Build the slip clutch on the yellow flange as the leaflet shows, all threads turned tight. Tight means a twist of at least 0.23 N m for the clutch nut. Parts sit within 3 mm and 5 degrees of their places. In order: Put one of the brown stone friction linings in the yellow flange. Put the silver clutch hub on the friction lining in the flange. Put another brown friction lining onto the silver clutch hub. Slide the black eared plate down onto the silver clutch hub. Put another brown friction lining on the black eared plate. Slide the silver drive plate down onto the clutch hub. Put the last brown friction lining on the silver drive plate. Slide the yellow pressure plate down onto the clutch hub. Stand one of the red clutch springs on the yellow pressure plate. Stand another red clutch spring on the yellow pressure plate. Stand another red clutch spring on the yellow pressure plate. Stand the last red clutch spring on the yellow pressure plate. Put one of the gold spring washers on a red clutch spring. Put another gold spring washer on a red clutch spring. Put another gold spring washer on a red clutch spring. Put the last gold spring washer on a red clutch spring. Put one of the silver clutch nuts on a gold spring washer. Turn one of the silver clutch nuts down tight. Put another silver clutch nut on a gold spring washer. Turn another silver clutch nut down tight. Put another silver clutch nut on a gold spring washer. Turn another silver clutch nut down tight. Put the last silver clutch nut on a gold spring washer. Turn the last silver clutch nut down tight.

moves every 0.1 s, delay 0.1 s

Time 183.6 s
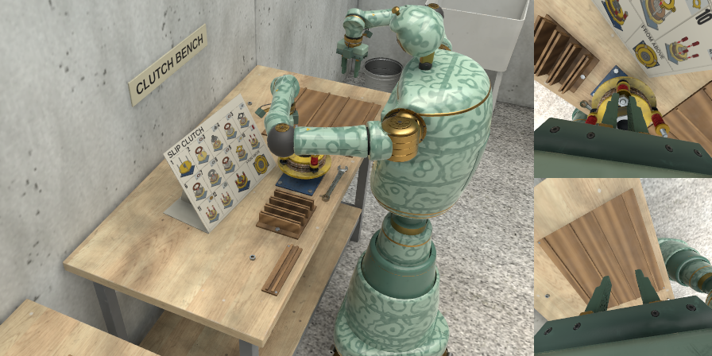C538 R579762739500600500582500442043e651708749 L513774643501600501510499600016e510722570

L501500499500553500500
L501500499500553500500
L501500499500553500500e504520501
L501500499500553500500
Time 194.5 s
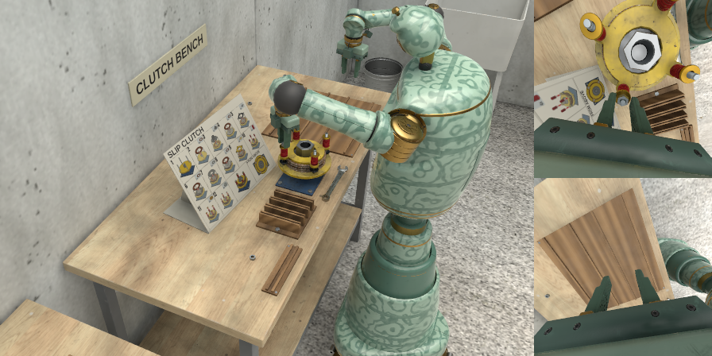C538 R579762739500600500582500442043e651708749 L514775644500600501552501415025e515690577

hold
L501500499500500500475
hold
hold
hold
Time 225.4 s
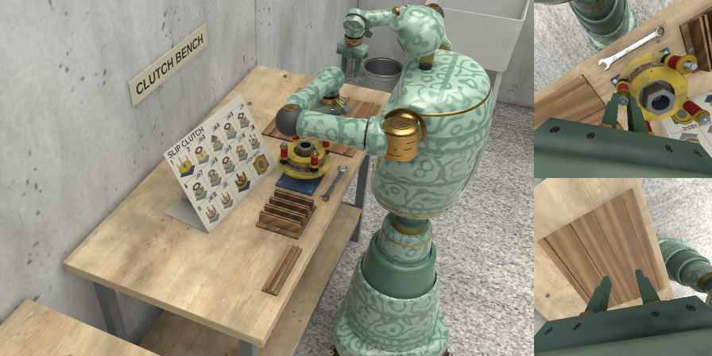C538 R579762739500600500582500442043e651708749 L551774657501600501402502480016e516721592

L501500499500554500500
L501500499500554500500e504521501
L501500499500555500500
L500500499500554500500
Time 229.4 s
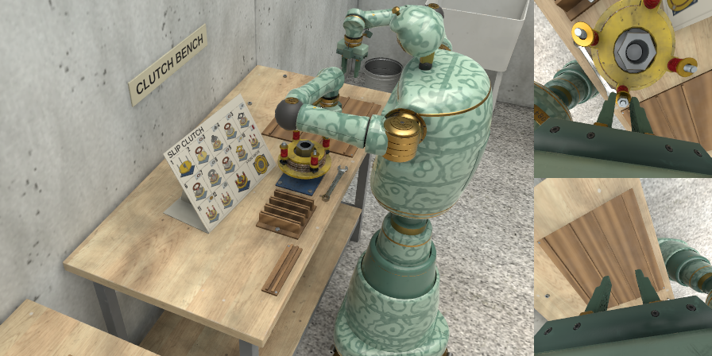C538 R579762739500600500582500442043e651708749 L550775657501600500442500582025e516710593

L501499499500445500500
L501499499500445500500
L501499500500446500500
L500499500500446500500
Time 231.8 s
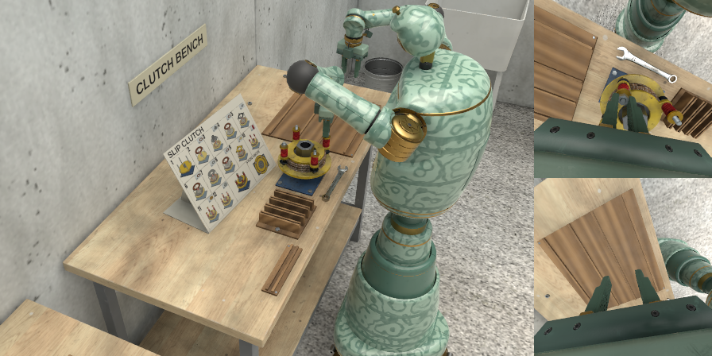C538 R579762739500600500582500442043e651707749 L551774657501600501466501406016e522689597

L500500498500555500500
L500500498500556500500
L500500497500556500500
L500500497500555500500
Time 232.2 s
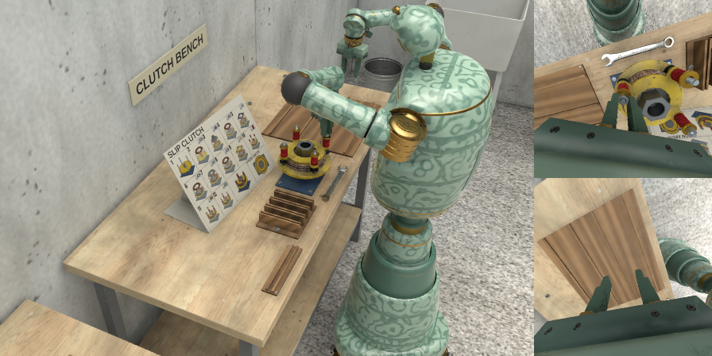C538 R579762739500600500582500442043e651707749 L551774658501600501410501457016e519697595

L500500497500556500500
L499500497500556500500e494525495
L499500497500556500500
L499500497500556500500
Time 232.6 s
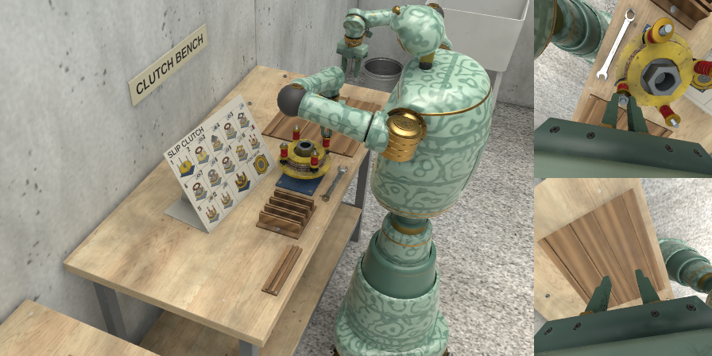C538 R579762739500600500582500442043e651707749 L551774658502600501407501536016e516707594

L499500497500556500500
L499500498500556501500
L498500498500556501500
L498500498500555500500e499523497
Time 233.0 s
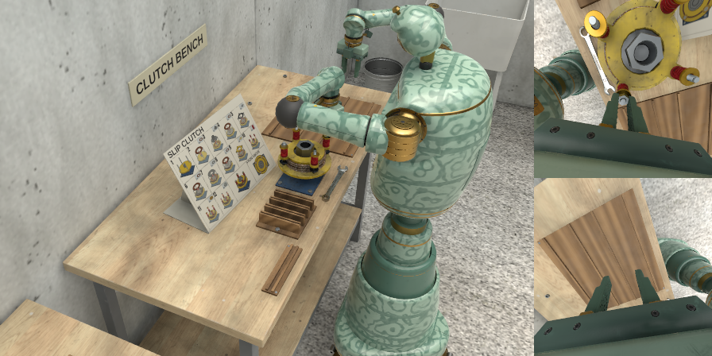C538 R579762739500600500582500442043e651707749 L551774657502600501461500592016e516715593

L498500498501556500500
L498500499501556500500
L498500499501555500500
L499501499501555501500e503522499
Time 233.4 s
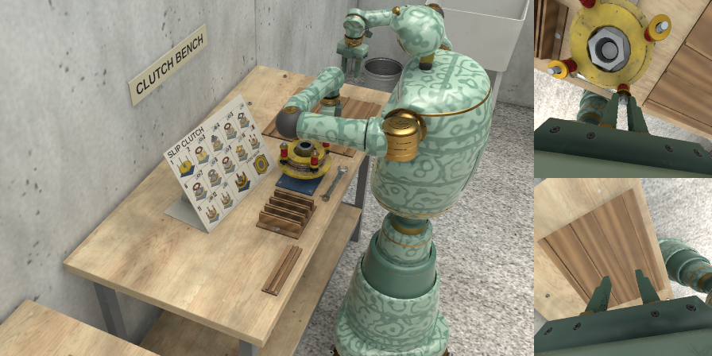C538 R579762739500600500582500442043e651708749 L551774657502600500540499592016e516723592

L499501500501556501500
L499501500501556500500
L499501500501556500500e506523500
L500501500501556500500
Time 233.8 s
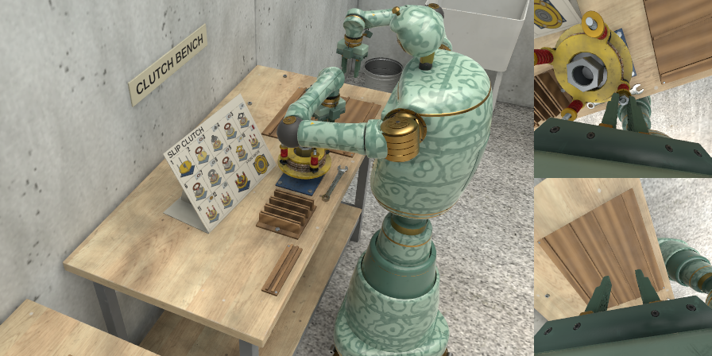C538 R579762739500600500582500442043e651708749 L551774657501600500594499535016e518732592

L500501500501556500500
L500501501501554500500e508522502
L501501501500545500500
L501501501501533499510
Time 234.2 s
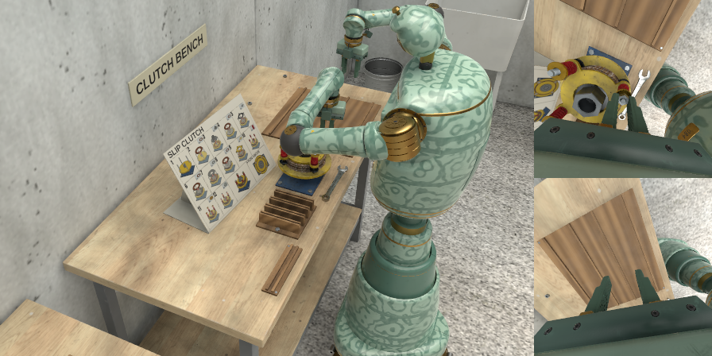C538 R579762739500600500582500442043e651708749 L550775657501600500591499459016e521739593

L501501501501518499509
L501500500500504500500
L501499499500490500500
L500499499500477500500e497494499
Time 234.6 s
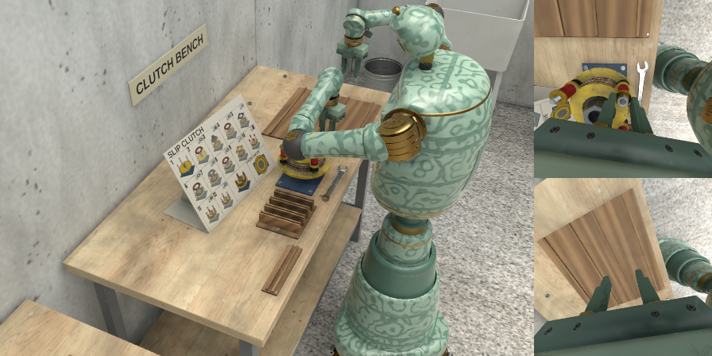C538 R579762739500600500582500442043e651708749 L551775657501600500581499442025e521740593

L500500500500462500500
L500500500500451500500
L500499500500446500500e493481498
L501499499500445500500
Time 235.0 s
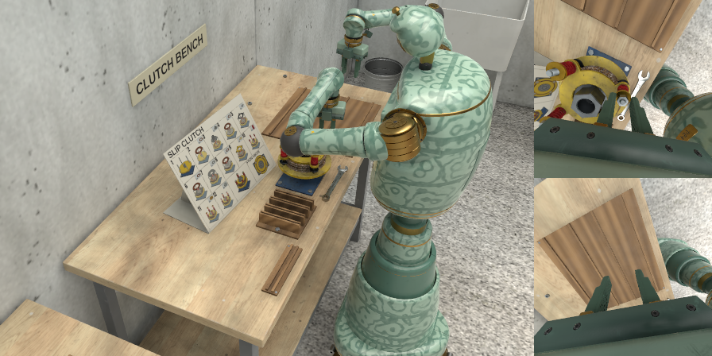C538 R579762739500600500582500442043e651708749 L551775657501600501600499497025e519734592

L501499500500445500500
L500499500500445500500e496481500
L500499500500445500500
L500500499500446500500
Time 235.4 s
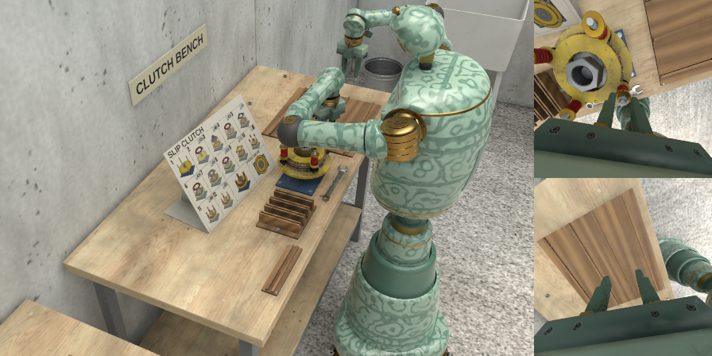C538 R579762739500600500582500442043e651707749 L551775657501600501571499570025e517726592

L500500499500446500500
L500499500500445499500
L500499500500446499500e499482501
L500499500499446500500
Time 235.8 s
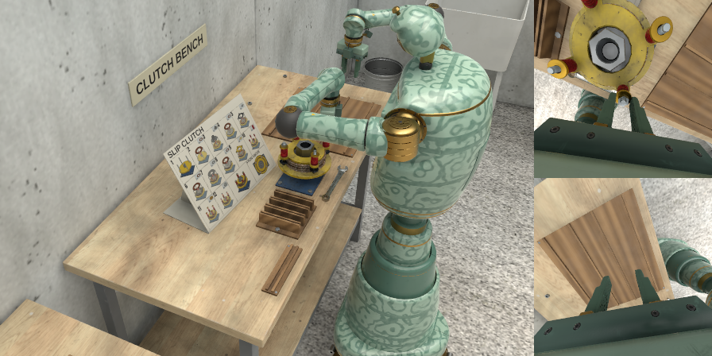C538 R579762739500600500582500442043e651707749 L551775657501600501499499600025e516717593

L501499499499445500500
L501499499500444500500
L501499500500446500500e501483501
L500499500500446500500
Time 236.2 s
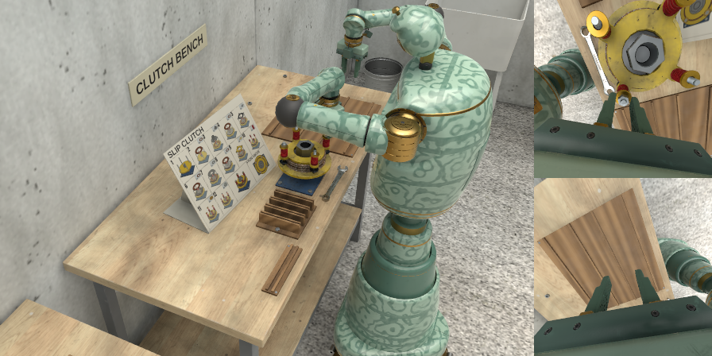C538 R579762739500600500582500442043e651708749 L551775657501600501427500569025e516709594

L500500500500445500500
L500500500500446500500
L501499499500445499500
L500499499500445499500
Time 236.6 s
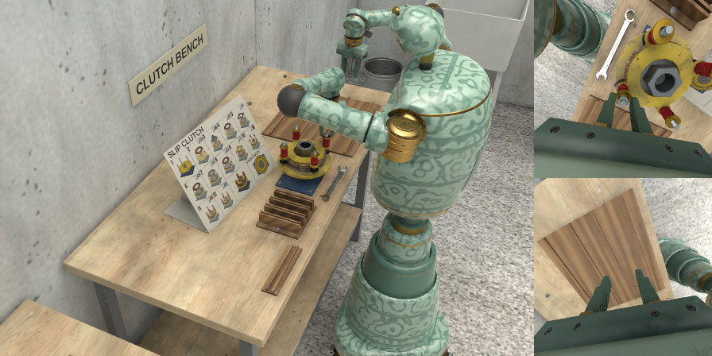C538 R579762739500600500582500442043e651708749 L551775657501600501400501496025e518700595

L500499500500445500500
L500499500500445500500
L501499500500446500500
L501500499500447500500
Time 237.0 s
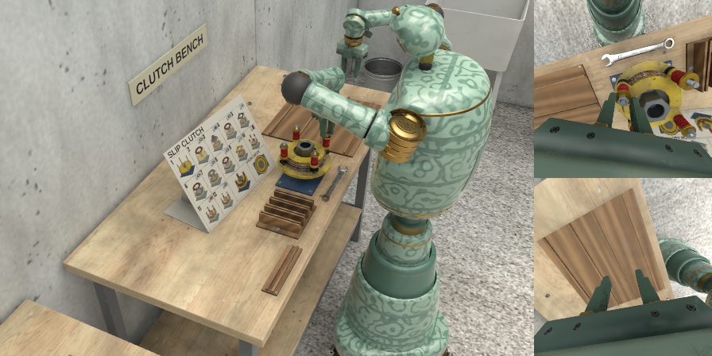C538 R579762739500600500582500442043e651708749 L551775657501600501434501425025e522691597

L500500500500456500500
L500499500500468500500
L500499500500483499500
hold
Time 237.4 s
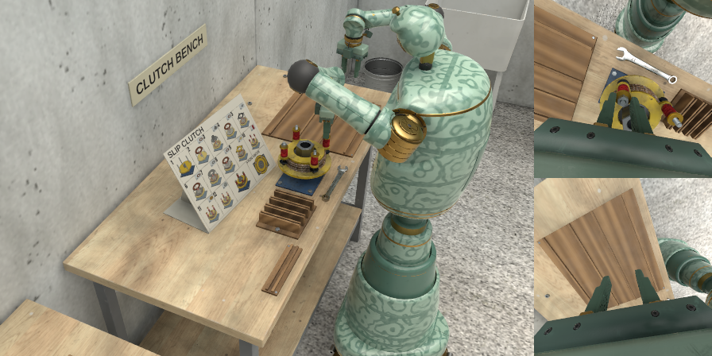C538 R579762739500600500582500442043e651708749 L552775657501600501486501401025e525685599

hold
hold
L501499499500500500475
hold
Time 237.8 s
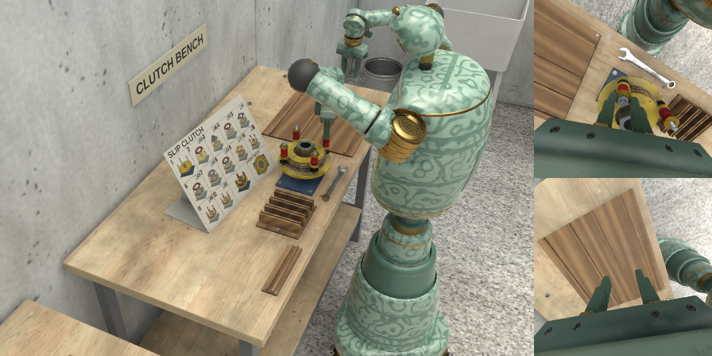C538 R579762739500600500582500442043e651708749 L551775657502600501487501401024e525685599

hold
hold
L500500500500502500500
L500500500500512500500
L500500500500523500500
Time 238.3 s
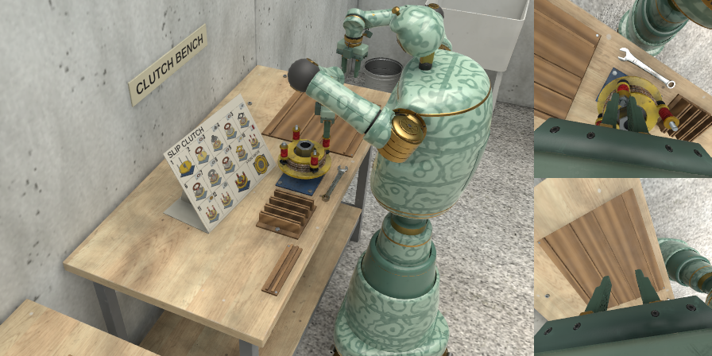C538 R579762739500600500582500442043e651708749 L551775657502600501485501401016e524686598

L500500500500537500500
L500500500500549500500
L500500500500554500500
L500500500500555500500
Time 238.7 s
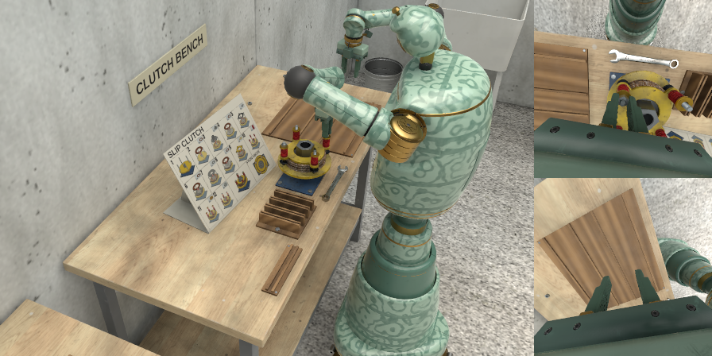C538 R579762739500600500582500442043e651708749 L551775657502600500432501427016e521693597

L500500500500554500500
L501500500501554500500
L501500500501555500500e493525495
L501500500500555500500
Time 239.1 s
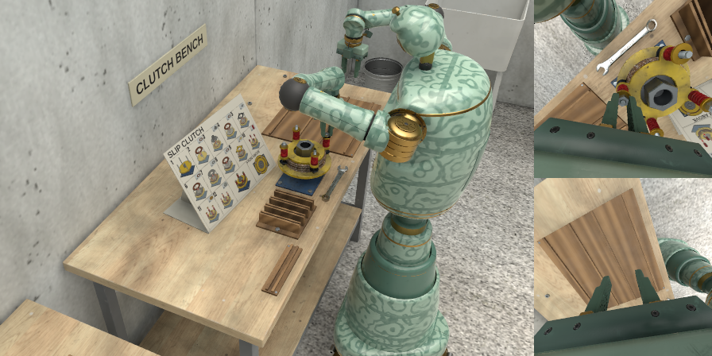C538 R579762739500600500582500442043e651708749 L551775657501600500400501497016e518702595

L501500500500556500500
L501500500500554500500
L501500500500554500500
L501500500500554500500
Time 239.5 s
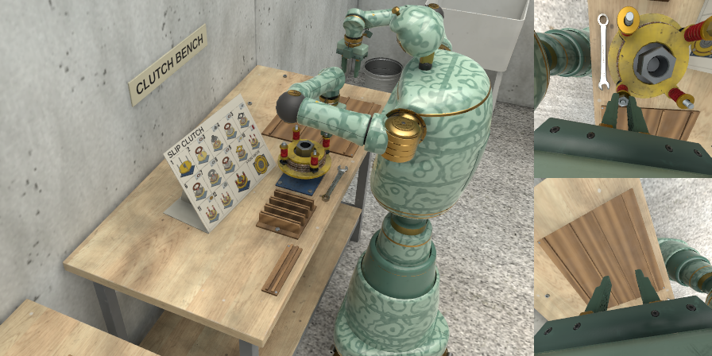C538 R579762739500600500582500442043e651708749 L551775657500600500429500571016e516711594

L501500500500555499500e499523497
L501500500500555499500
L501500499500555500500
L501500499500554500500e501522498
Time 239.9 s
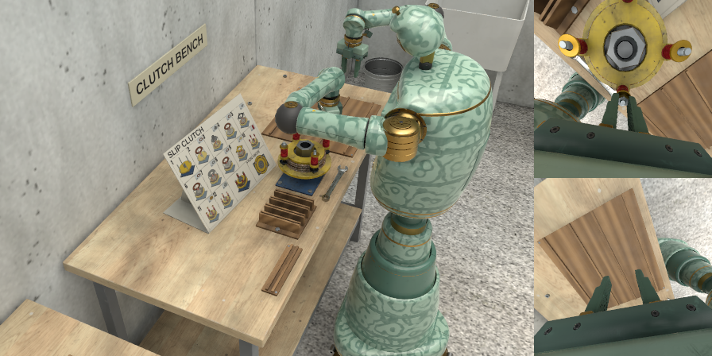C538 R579762739500600500582500442043e651707749 L551775657500600500502500600016e516719593

L501500499500555500500
L501500499500555499500
L501500499500555499500
L501500499500555500500e505521501
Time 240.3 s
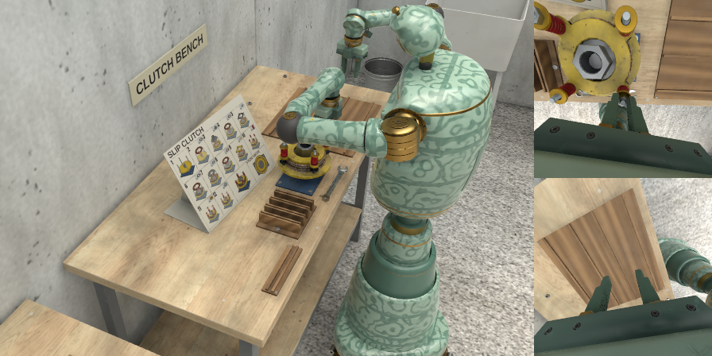C538 R579762739500600500582500442043e651708749 L551775657501600501574499568016e517728593

L501500499500554500500
L501500499500554500500
L501500499500554500500e507520501
L501500499500553500500
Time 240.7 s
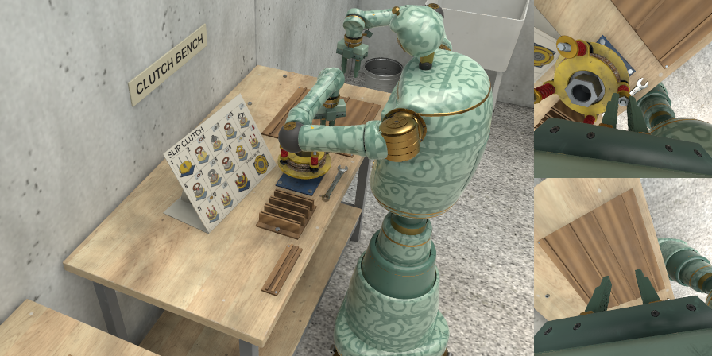C538 R579762739500600500582500442043e651708749 L551775657501600501600499494016e520737593

L501500499500544500500
L501500499500532500510
L501500499500517500509
L501500499500506500500
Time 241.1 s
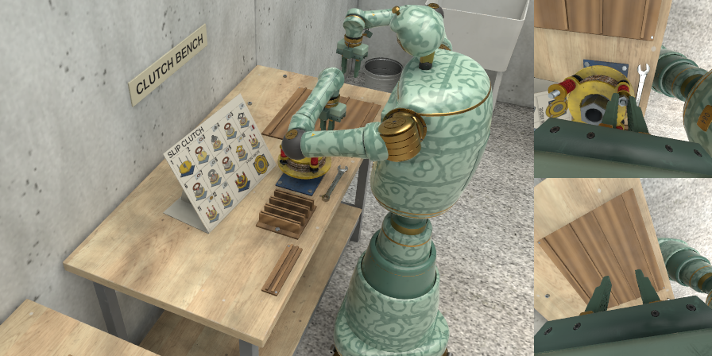C538 R579762739500600500582500442043e651707749 L551775657501600501581500441025e521741593

Le501503501
L500499500500498500500
L500499500500488500500
L500499499500476500500
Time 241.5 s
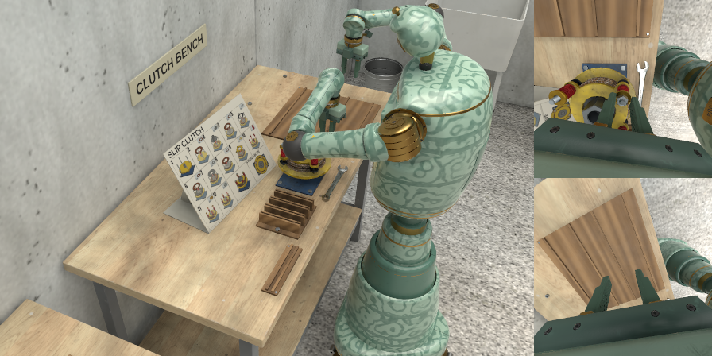C538 R579762739500600500582500442043e651708749 L551775657501600501581500442025e521741593

L500500499500462500500
L500500500500451500500e494484499
L500499500500446499500
L500499499500446499500
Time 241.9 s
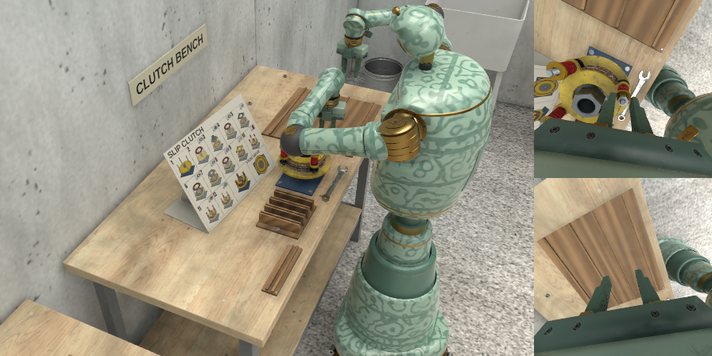C538 R579762739500600500582500442043e651708749 L551775657501600501600499497025e519734593

L500499499500446500500e495481499
L501500500500446500500
L501500500500445500500
L500499500500445500500
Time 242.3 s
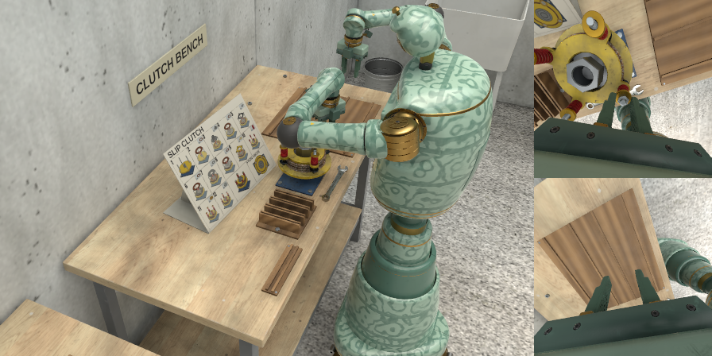C538 R579762739500600500582500442043e651708749 L551775657501600501572499570025e517726593

L500499500500445500500e498482501
L500499499500445500500
L500499499500445500500
L500499500500446500500
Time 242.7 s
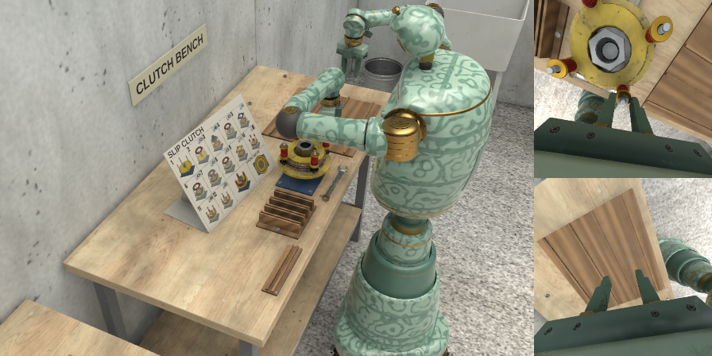C538 R579762739500600500582500442043e651707749 L551775657501600501499499600025e516717593

L501500500500446500500
L500500500500446500500
L500499500500445500500e501482501
L501499500500445500500
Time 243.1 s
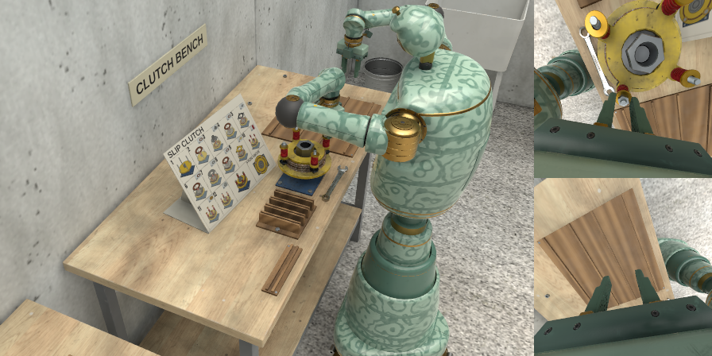C538 R579762739500600500582500442043e651707749 L551775657500600501427500569025e516709594

L501499499500445499500
L500499499500444499500
L500499499500445500500
L500500500500445500500
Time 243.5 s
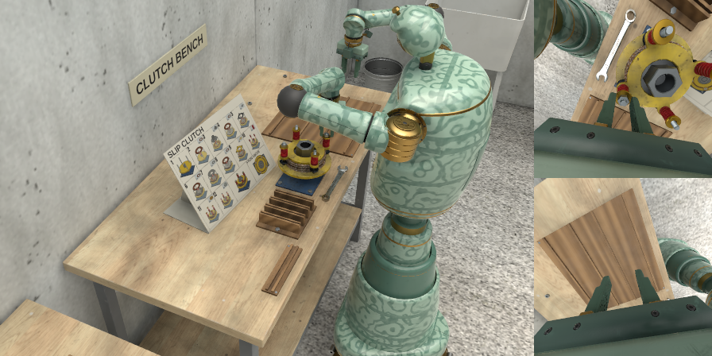C538 R579762739500600500582500442043e651708749 L551775657501600501400501495025e518700595

L501500500500445500500
L501499500500445500500
L501499500500445500500
L500499500500448500500
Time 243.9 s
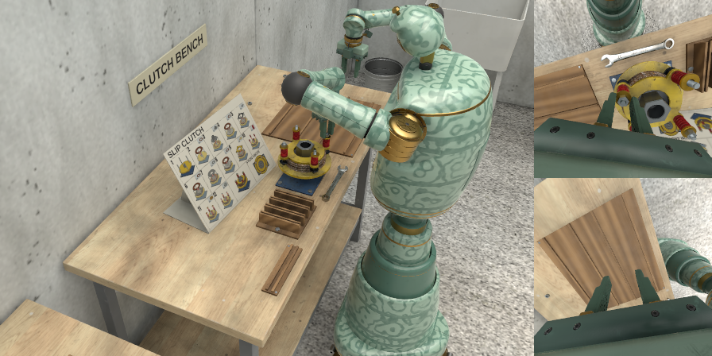C538 R579762739500600500582500442043e651707749 L551775657501600500434501425025e522691598

L500499500501456500500
L500499499501469500500
L500500499500483500500
hold
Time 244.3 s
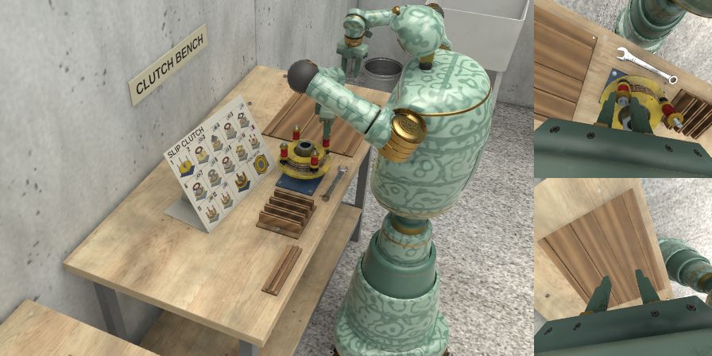C538 R579762739500600500582500442043e651707749 L551775657501600501485501401025e525685599

hold
hold
L501499500500500500475
hold
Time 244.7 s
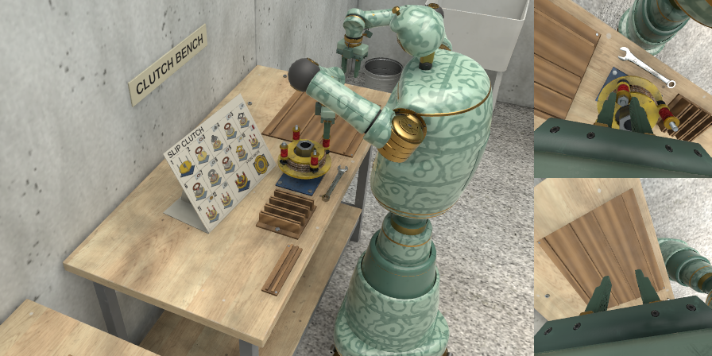C538 R579762739500600500582500442043e651708749 L551775657501600501488501401024e525685599

hold
hold
L500499500500506500500
L500500500500517500500
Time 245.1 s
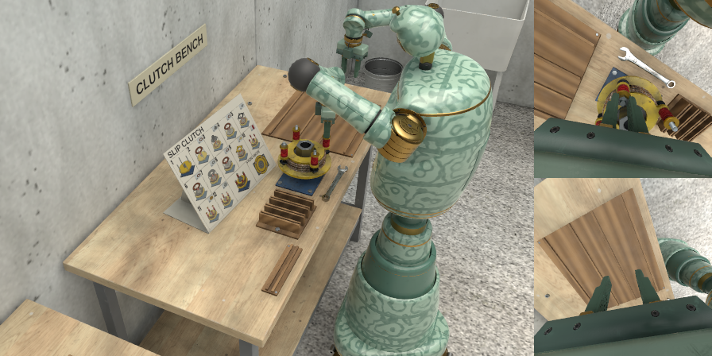C538 R579762739500600500582500442043e651708749 L551775657501600500487500401016e525685599

L500500500500531500500
L500500500500544500500
L501500500501552500500e487524491
L501500500501555500500
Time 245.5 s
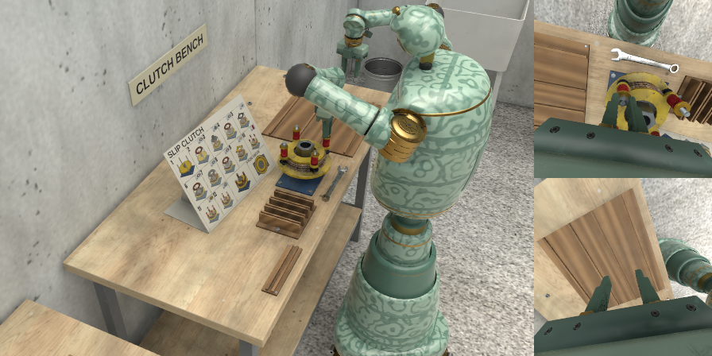C538 R579762739500600500582500442043e651708749 L551775657500600500440501420016e521692597

L501500500500555500500
L501500500500554499500
L501500500500555499500
L501500500500555500500
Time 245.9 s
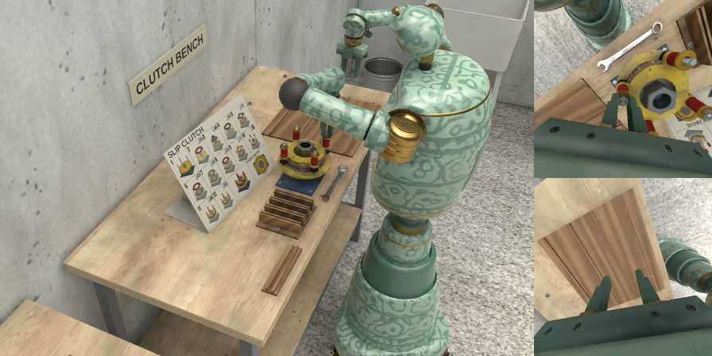C538 R579762739500600500582500442043e651708749 L551775657501600501401501487016e518701595

L501500500500555500500
L501500500500555500500
L501500500500555500500e497524497
L502500500500555500500
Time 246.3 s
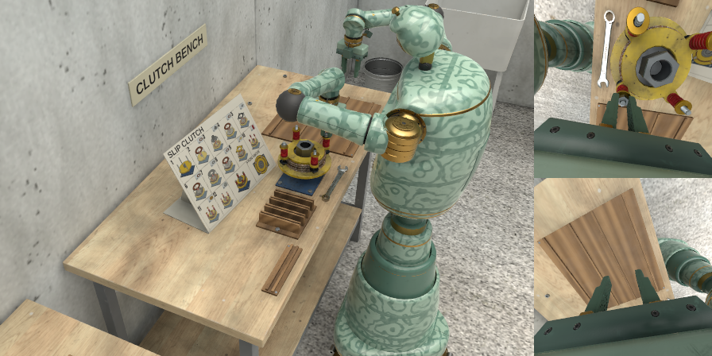C538 R579762739500600500582500442043e651708749 L551775657501600501422500563016e516710593

L502500500500555500500
L502500500500554500500
L502500499500555500500
L502500499500555500500e501522498
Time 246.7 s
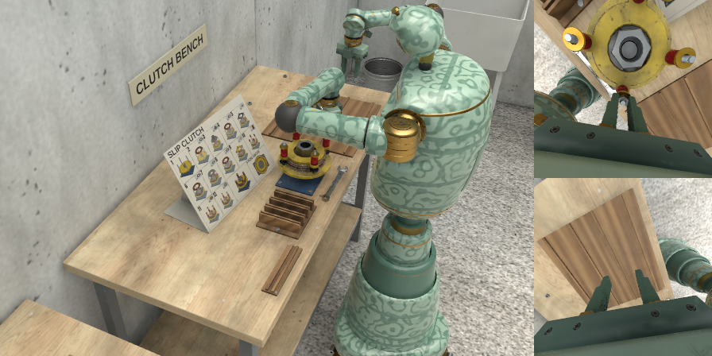C538 R579762739500600500582500442043e651708749 L551775657501600501492499600016e516718593

L502500499500555500500
L502500499500555500500
L502500499500554500500e504521500
L502500499500555500500
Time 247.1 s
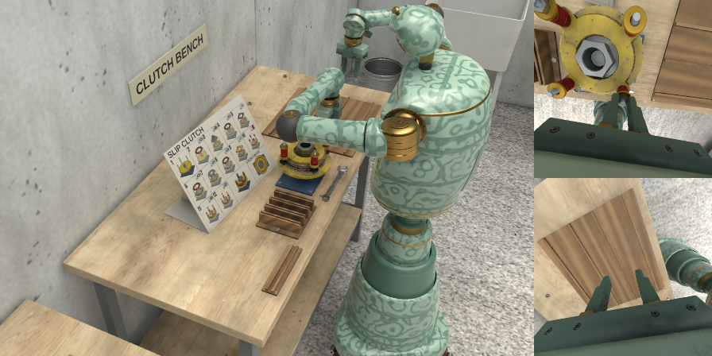C538 R579762739500600500582500442043e651708749 L551775657501600501566499575016e517727592

L502500499500555500500
L502500499500555500500e506521501
L502500499500555500500
L501500499500555500500
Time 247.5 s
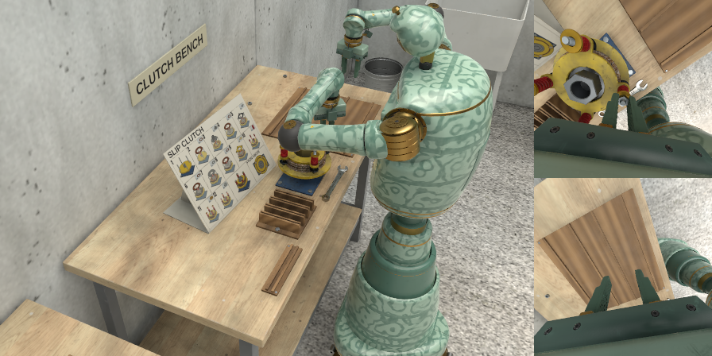C538 R579762739500600500582500442043e651707749 L551775657501600501600499505016e519735593

L501500499500549500500e507518502
L501500499500539500500
L501500499500525500510
L501500499500511500509
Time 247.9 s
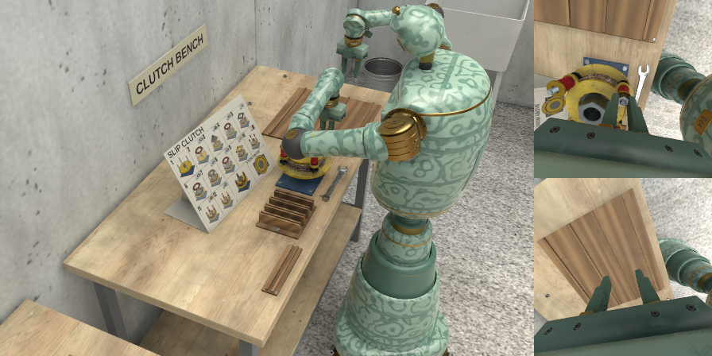C538 R579762739500600500582500442043e651708749 L551775657501600501583500444016e521741593

hold
hold
L500499500500494500500
L500499499500483500500
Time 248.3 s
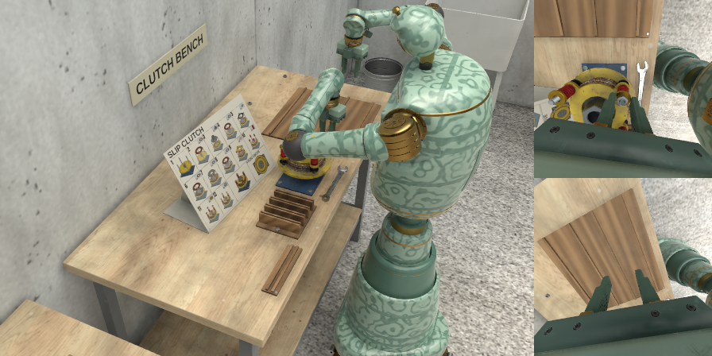C538 R579762739500600500582500442043e651708749 L551775657501600501580500440025e521741593

L500499499500469500500
L500500500500456500500e495487499
L500500500500448500500
L501499500500446500500
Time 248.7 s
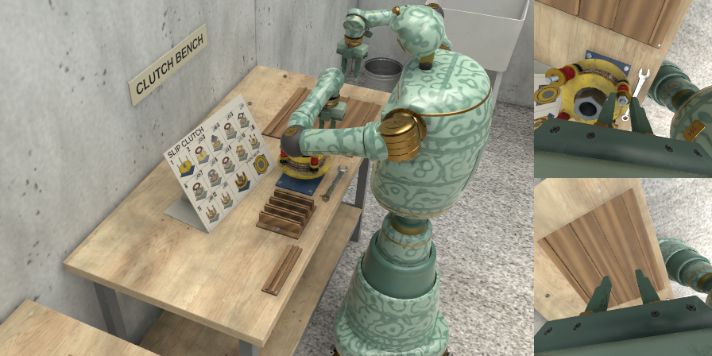C538 R579762739500600500582500442043e651707749 L551775657501600501599499486025e519735593

L501499499500445500500e494481499
L501499499500445500500
L500500499500445500500
L500499500500445500500
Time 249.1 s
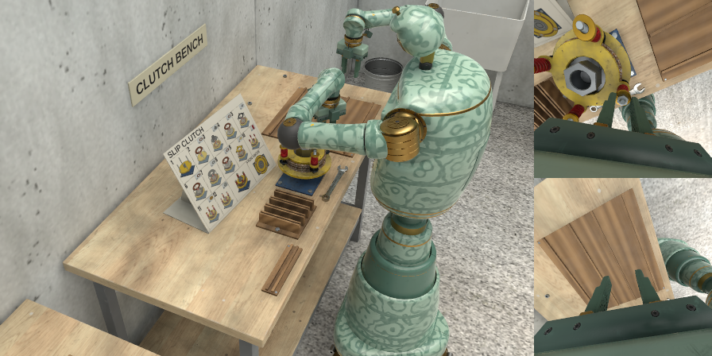C538 R579762739500600500582500442043e651707749 L551775657501600501579499562025e517727593

L500499500500445499500e497482500
L500499500500445500500
L500500500500444500500
L501499500500445500500
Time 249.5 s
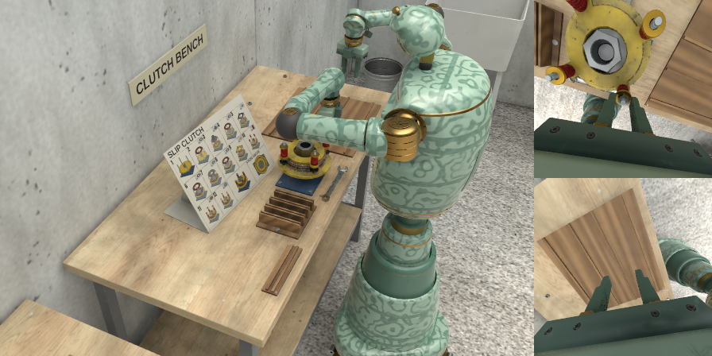C538 R579762739500600500582500442043e651708749 L551775657501600501510499600025e516718593

L501499499500445500500e500483501
L500499499500446500500
L500500499500446499500
L500500500500445499500
